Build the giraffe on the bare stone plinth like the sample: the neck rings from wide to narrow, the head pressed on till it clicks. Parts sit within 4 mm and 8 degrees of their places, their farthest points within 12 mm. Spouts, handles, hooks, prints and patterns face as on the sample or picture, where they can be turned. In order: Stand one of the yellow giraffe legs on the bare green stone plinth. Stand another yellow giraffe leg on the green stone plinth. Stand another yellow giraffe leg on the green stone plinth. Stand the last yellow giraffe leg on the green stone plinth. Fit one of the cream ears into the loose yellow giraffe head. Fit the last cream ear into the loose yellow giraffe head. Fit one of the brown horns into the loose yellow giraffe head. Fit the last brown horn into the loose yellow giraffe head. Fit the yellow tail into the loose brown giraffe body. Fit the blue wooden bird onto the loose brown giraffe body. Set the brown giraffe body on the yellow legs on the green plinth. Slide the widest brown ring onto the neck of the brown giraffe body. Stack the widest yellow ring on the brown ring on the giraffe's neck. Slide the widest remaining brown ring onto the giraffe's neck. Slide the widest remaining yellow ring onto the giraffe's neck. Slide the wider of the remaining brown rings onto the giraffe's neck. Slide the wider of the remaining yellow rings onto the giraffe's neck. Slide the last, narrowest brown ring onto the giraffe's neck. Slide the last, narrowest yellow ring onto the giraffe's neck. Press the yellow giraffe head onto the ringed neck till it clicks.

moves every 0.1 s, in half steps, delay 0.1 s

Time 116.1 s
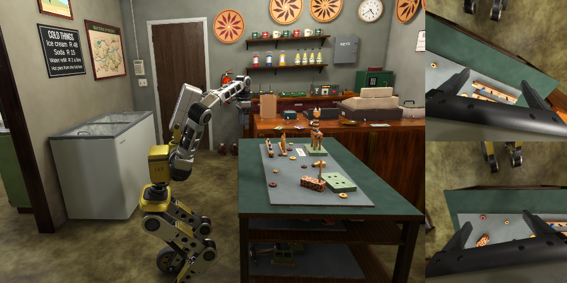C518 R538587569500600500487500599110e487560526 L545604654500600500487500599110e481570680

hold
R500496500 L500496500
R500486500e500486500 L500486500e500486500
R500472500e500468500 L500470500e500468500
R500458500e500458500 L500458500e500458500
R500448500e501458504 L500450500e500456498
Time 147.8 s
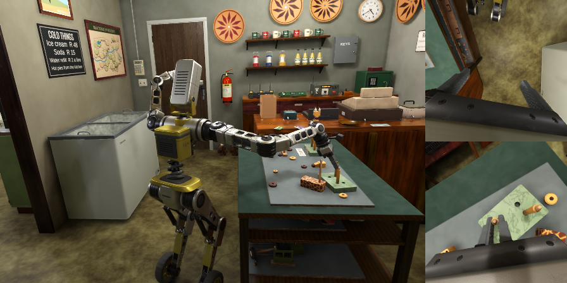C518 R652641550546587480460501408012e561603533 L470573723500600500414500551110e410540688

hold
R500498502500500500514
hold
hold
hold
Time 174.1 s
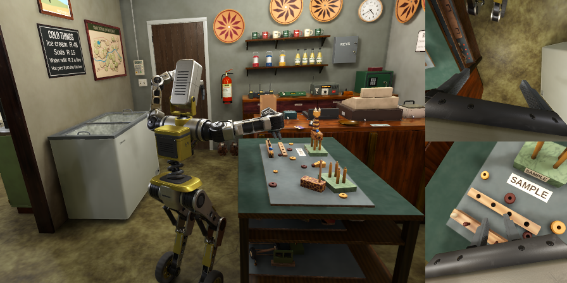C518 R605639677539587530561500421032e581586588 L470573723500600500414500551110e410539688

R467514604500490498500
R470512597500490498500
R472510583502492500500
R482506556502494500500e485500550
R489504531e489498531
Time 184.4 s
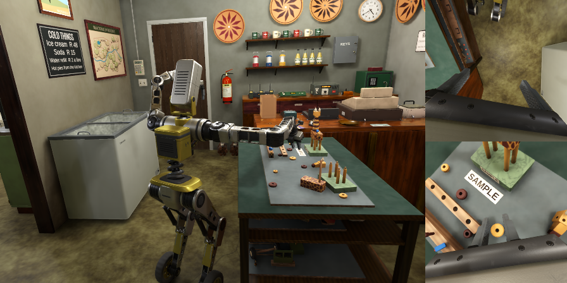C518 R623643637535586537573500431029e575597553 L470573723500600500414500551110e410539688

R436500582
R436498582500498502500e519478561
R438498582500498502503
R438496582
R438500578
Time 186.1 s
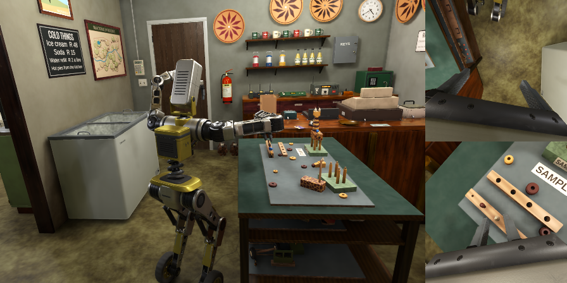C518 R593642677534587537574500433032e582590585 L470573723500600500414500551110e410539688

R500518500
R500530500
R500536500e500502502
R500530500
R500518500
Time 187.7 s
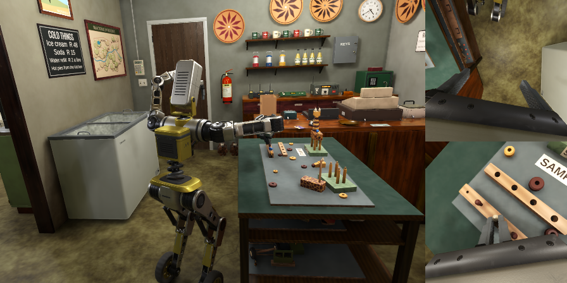C518 R593648677534587537574500433011e582590585 L470573723500600500414500551110e410540688

R510470483
R525482463
R539490441500502500500
R551494425
R559494415500502500500
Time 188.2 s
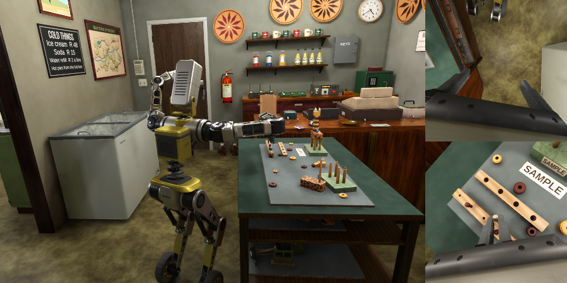C518 R601643665534587537573500432011e581592572 L470573723500600500414500551110e410540688

R559496412
R559496412498502500500
R561496412
R561496412500504500500
R561496412
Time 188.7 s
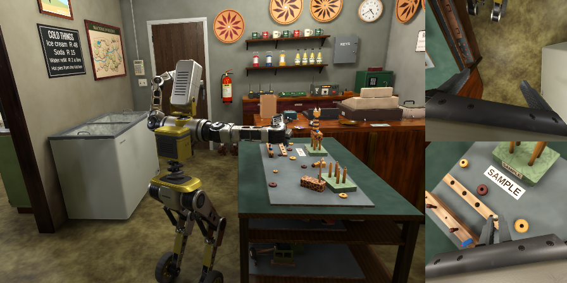C518 R617641640535587536572500431011e575597552 L470573723500600500414500551110e410540688

R559494412
R559494412500502500500
R561496412
R561500412498502500500
R561504412
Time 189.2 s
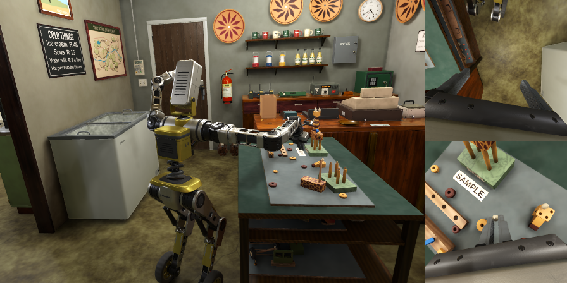C518 R634640616535587536571500429011e568601542 L470573723500600500414500551110e410540688

R559510412500504500500
R556516417e489510490
R549520426
R538518447
R523514467498502498500
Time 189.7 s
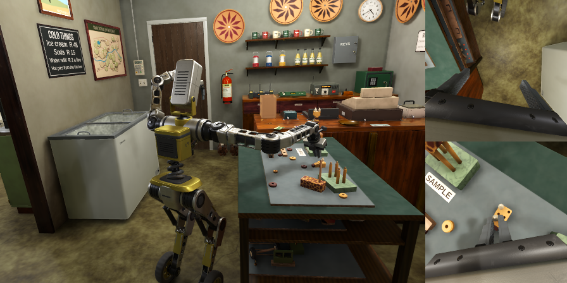C518 R648644595535587535570501428011e567602539 L470573723500600500414500551110e410540688

R512508484
R505504491
hold
hold
hold
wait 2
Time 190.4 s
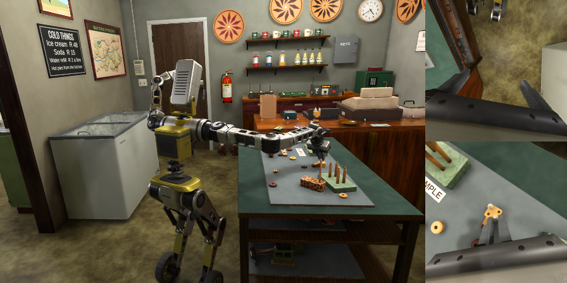C518 R650646593536586535569500428011e566602539 L470573723500600500414500551110e410540688

hold
R512504504
R520508505
R520512505
R516516504
R508516503
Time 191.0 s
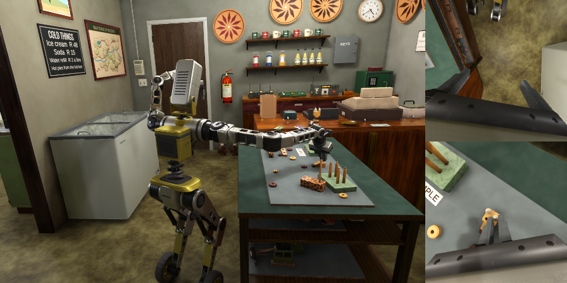C518 R654648594536586535569500428011e569601543 L470573723500600500414500551110e410540688

R502516500
R500516498
R500516498
R501518496498500502500
R503520496
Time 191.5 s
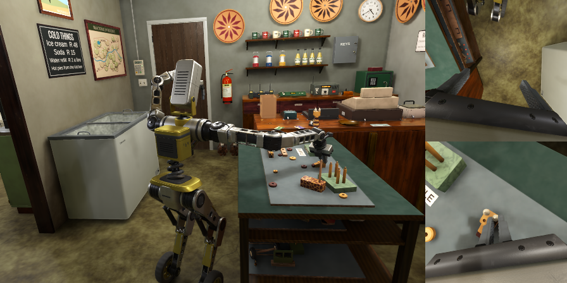C518 R654651594536586535569500428011e569600543 L470573723500600500414500551110e410540688

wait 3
R501518496
hold
hold
R501520496495500503500
R503524494
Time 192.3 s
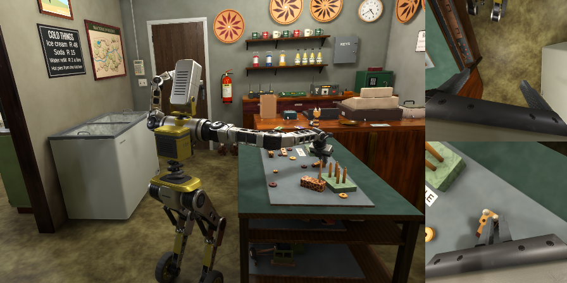C518 R654651594536586535569500428012e569600543 L469573723500600500414500551110e410540688

hold
R501522494
R501516496
R500508498498500502500
R500502500
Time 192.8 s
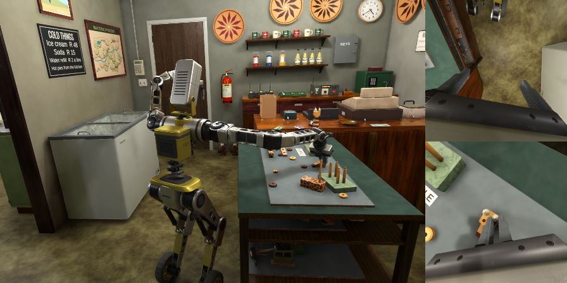C518 R654651594536586535569500428012e569600543 L470573723500600500414500551110e410540688

R500500500
R500500502500500500500
R500500502500500500514
hold
R500500500
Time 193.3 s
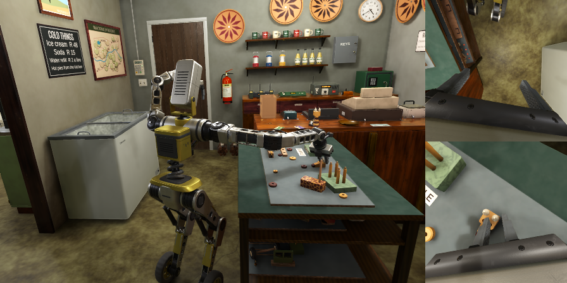C518 R654651594536587534569500428026e570600543 L470573723500600500414500551110e410540688

hold
R500498500
R496488497
R493478495
R489468494
R484462502
R474472525
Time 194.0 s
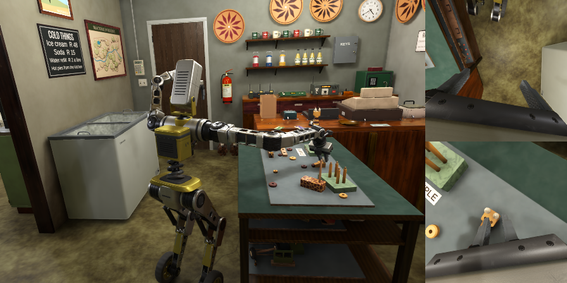C518 R652646593536587534569500428026e568601541 L470573723500600500414500551110e410540688

R466488552
R457496571500502500500
R450498584
R446496591
R446498591
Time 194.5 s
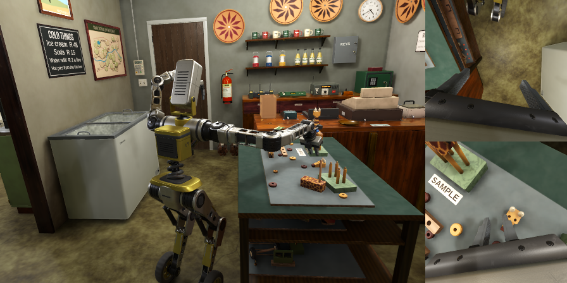C518 R641643610536587534569500427026e569600542 L470573723500600500414500551110e410540688

R446498591
R444498591500502500500
R444496591
R447496589502500500503
R447498589502500500500e525480554 Le500498500
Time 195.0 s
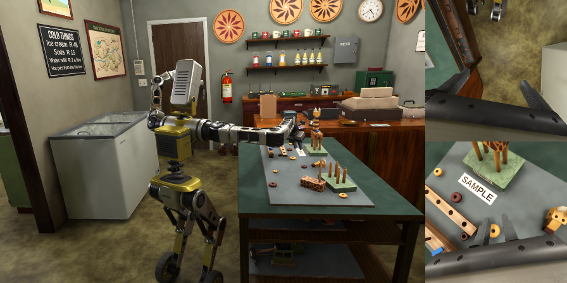C518 R626642635537587534568499427026e575597553 L470573723500600500414500551110e410540688

R447498589
R448494592500502500500
R445500589
R447498589
R447496589
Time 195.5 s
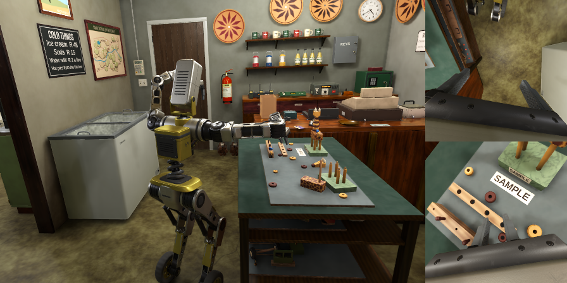C518 R611641660537587533567499426029e581591573 L470573723500600500414500551110e410539688

R446496591e506480586
R447496589502502500500e499476589
R452496580
R460498567500500500503
R471500544
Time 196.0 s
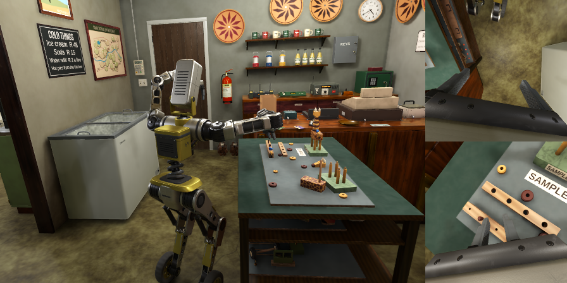C518 R597640683537587533566500425029e580587595 L470573723500600500414500551110e410539688

R484498526
R494498513
R497500506
hold
hold
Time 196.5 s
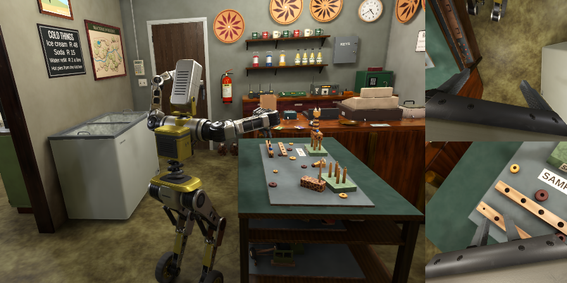C518 R594640689537587533567500425032e580586599 L470573723500600500414500551110e410539688

hold
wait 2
R500508500
R500518500
R500530500
R500536500
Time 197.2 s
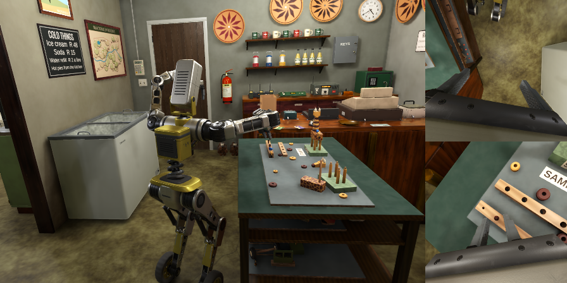C518 R594644689537587533567500426032e580588599 L470573723500600500414500551110e410539688

R500530500
R500520500
hold
hold
R500500500
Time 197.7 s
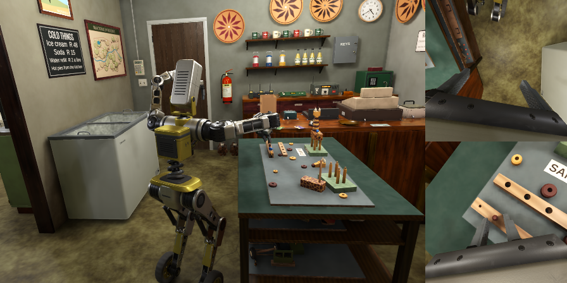C518 R594649689537587533567500426032e580590600 L470573723500600500414500551110e410539688

R500500500500500500468
hold
hold
hold
R500496500
R498486500
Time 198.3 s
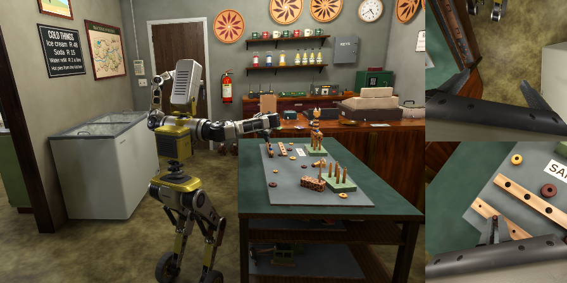C518 R594649689537587533567500426010e580590600 L470573723500600500414500551110e410539688

R500476500
R502468498
R510472485
R519484464500502500500
R534496444
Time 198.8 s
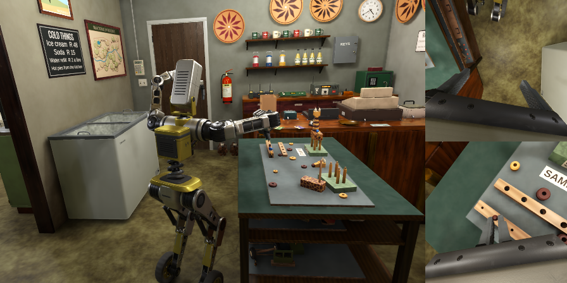C518 R595642686537587533567500425010e581588595 L470573723500600500414500551110e410539688

R545500426500502500500
R553500415e502504413
R555502411500502500500
R553504411
R553504411500502500500
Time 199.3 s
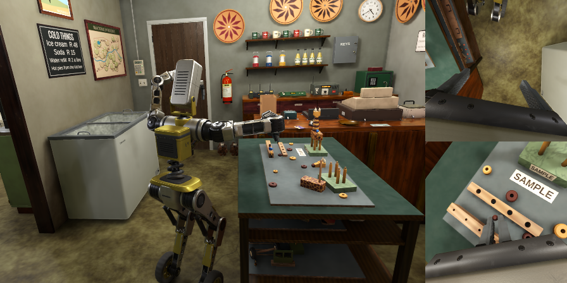C518 R608642665538586533565500424010e581591573 L470573723500600500414500551110e410540688

R556502409
R556502409498502500500
R555502411
R555502411500504500500
R556502409
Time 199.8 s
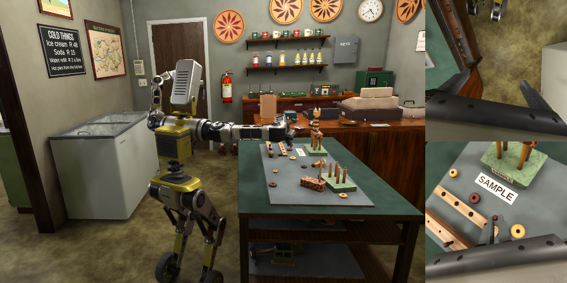C518 R623643640539587532564500423010e575597554 L470573723500600500414500551110e410539688

R555502411500502500500
R555502411
R554502409498502500500
R551502414
R545502426500502500500
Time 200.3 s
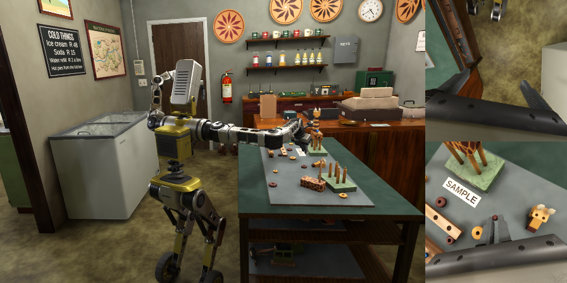C518 R638643615539587531563500422010e569600543 L470573723500600500414500551110e410539688

R534502444
R521502465
R513500482
R505500491500502500500
R502500498
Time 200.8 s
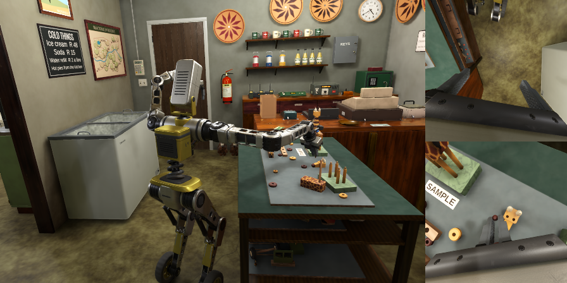C518 R645644604539587531562500422010e568600541 L470573723500600500414500551110e410539688

R500500500
hold
R500500500
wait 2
R505502493
R512506484e498508502
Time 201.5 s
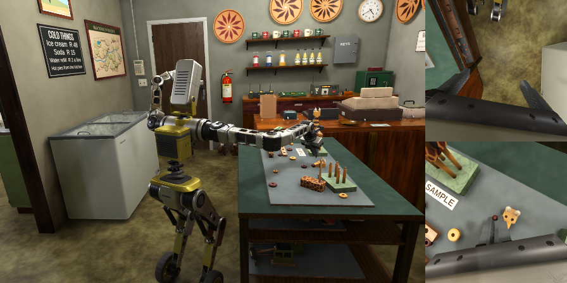C518 R646644604539587531562500421010e568600541 L470573723500600500414500551110e410539688

R518512476
R517514478
R510516485
R503514496
R500514500
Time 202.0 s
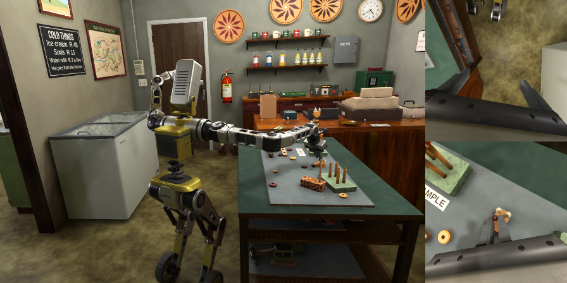C518 R649647599539587531562500421010e568601541 L470573723500600500414500551110e410539688

R500516500
R500518498
R501518496498500502500
R501514496
hold
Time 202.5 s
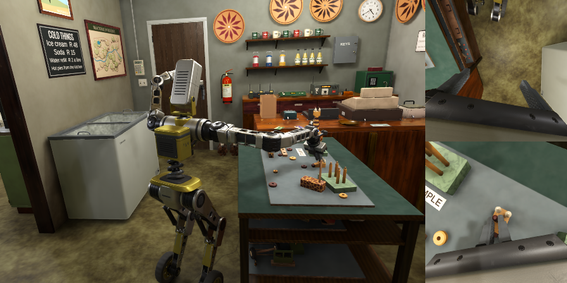C518 R649650599539586531562500421010e568601541 L470573723500600500414500551110e410539688

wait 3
R500506498
R500500500
R500500500500500500500
R500500500500500500510
R500500500500500500507
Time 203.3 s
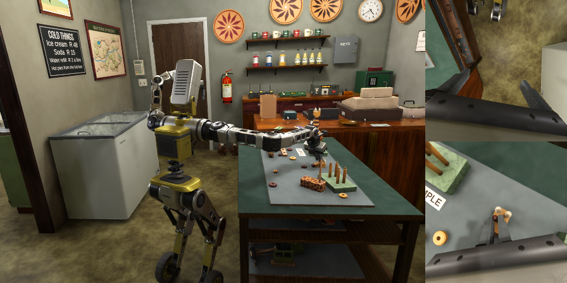C518 R649650599539587531562500421019e568601541 L470573723500600500414500551110e410539688

R500498500
hold
hold
R496490497
R493480495
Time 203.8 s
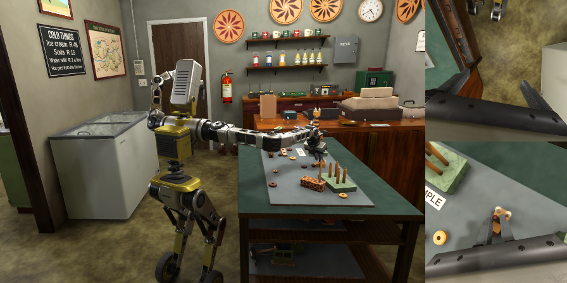C518 R649649599539587531562500421017e568601541 L470573723500600500414500551110e410539688

R488468496
R482462501
R471472520
R460488543500498500500
R449496561
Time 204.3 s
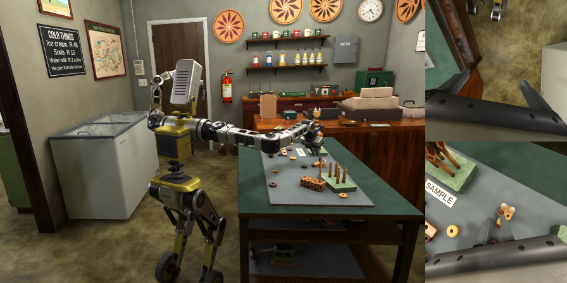C518 R642641603539586531562500422017e566601539 L470573723500600500414500551110e410539688

R439498574
R434498579500498500500
R434500579500498500503
R436500580500498500500
R436500580
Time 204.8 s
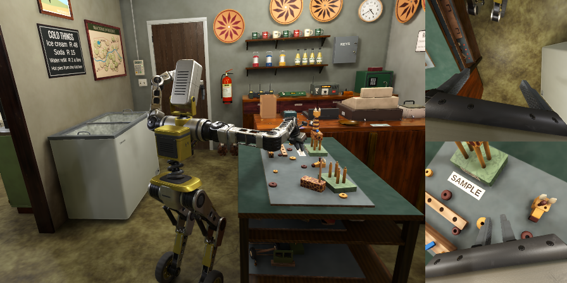C518 R625641624539586531563499422020e569599543 L470573723500600500414500551110e410539688

R434498579500498502500
R434498579500498502504
R434498579
R434498579502498500500e526478558 Le498500500
R436500580
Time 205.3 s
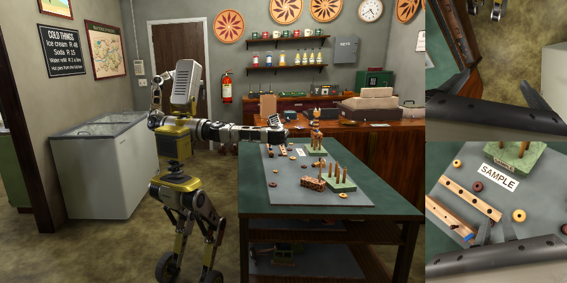C518 R606641646538587532564500423024e577595557 L470573723500600500414500551110e410539688

R438496578500498500504
R442502568
R451498560
R466500540
R483500522500498500503
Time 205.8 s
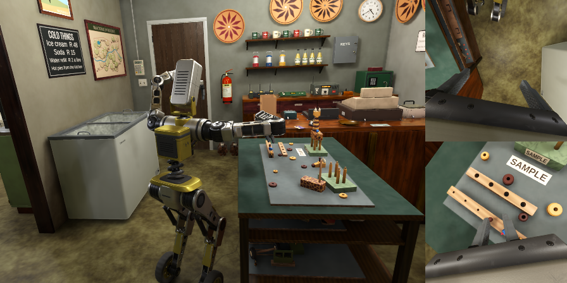C518 R592640663538587532565500424028e581590574 L470573723500600500414500551110e410539688

R492500511
hold
R498500502
hold
hold
hold
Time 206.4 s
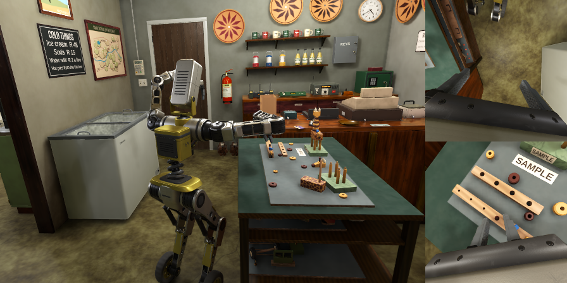C518 R591640664538587532566500424031e581590575 L470573723500600500414500551110e410539688

hold
R500508500
R500516500
R500528500
R500536500
R498532500
R500520500
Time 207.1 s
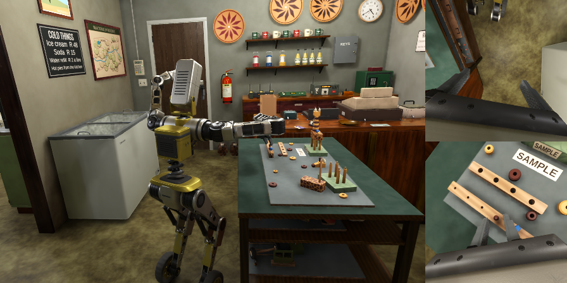C518 R591647664538587532565500424031e581592576 L470573723500600500414500551110e410539688

R500510500
hold
hold
R500498500502500500469
hold
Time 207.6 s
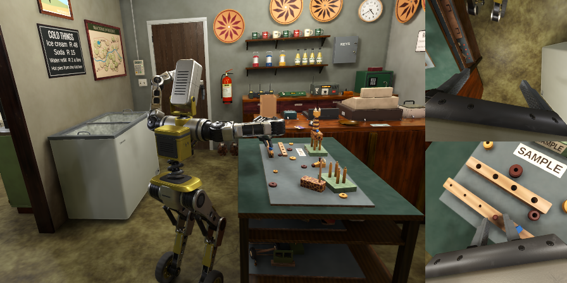C518 R591649664538587532566500424028e581592576 L470573723500600500414500551110e410539688

hold
hold
hold
R500492500
R500480500
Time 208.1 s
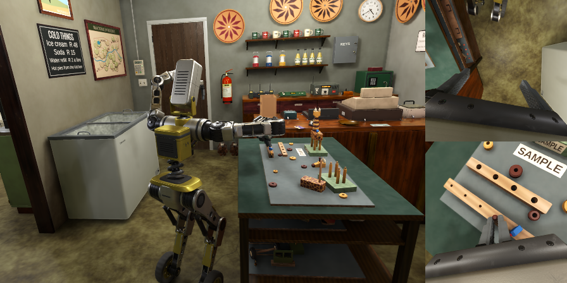C518 R591648664538587533565500424010e581592575 L470573723500600500414500551110e410539688

R502470498
R505468493
R520476475
R535486455500498500500
R550494434500496500500
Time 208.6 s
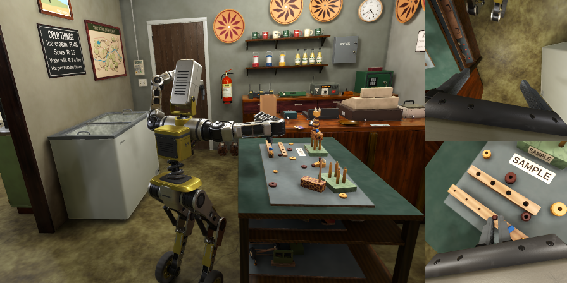C518 R595641659537587533566500425010e580592569 L470573723500600500414500551110e410539688

R560494422
R563494416500498500500
R565494414498496500500
R565494414498496500500
R565494414500496500500
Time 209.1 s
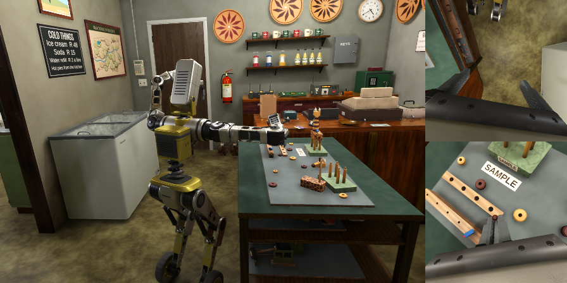C518 R612640636536587534569500427010e573598548 L470573723500600500414500551110e410539688

R565496414500496500500e468520453
R565496414e473522464
R565496416498496498500
R565498416
R565506414500496500500
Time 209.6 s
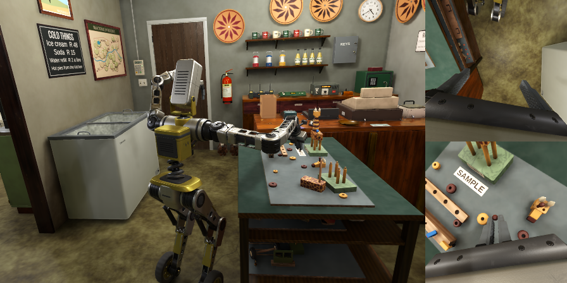C518 R630639613535587535571500430010e566602538 L470573723500600500414500551110e410539688

R563512416500496500500
R557518425
R547520438498498500500e498508500
R532518458498498500500
R517510478500498500500
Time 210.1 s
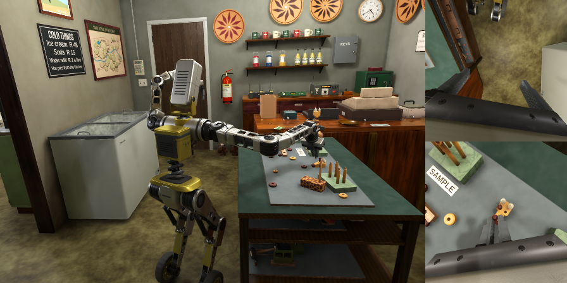C518 R644643595534587536573500432010e564604537 L470573723500600500414500551110e410539688

R508506489
R505502495
hold
hold
hold
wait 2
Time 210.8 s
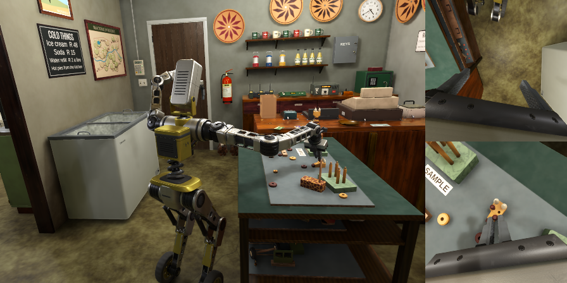C518 R645644593534587537573500432010e565604537 L470573723500600500414500551110e410539688

R508504503
R515508506
R517514507
R516516504
R510514501
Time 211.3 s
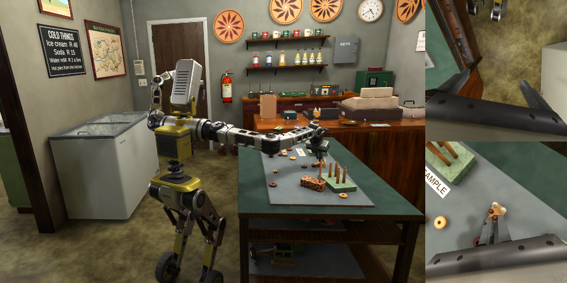C518 R649646594534587537573500432010e567602540 L470573723500600500414500551110e410539688

R502514502
R500514502
R500514500
R500518498
R501520496
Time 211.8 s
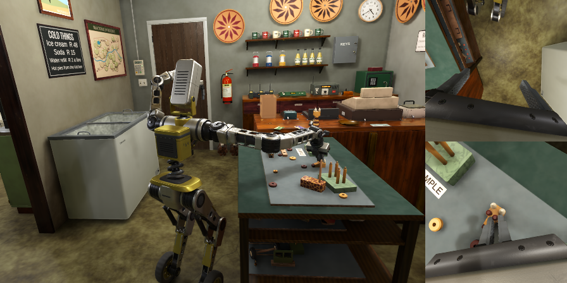C518 R649649594534586537573500432010e567602540 L470573723500600500414500551110e410539688

R501514496498500502500
hold
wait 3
R500506498498500502500
R498502500
R498500500
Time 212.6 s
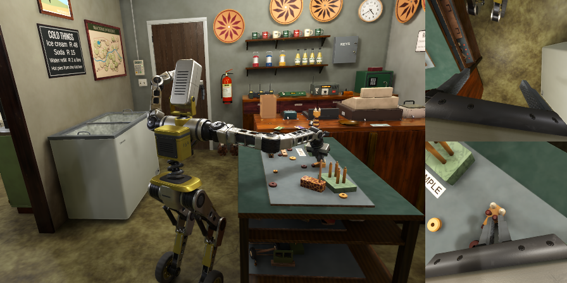C518 R649650594534586537573500432010e567602540 L470573723500600500414500551110e410539688

R498500500500500500510
R500500500500500500507
hold
hold
R500498500
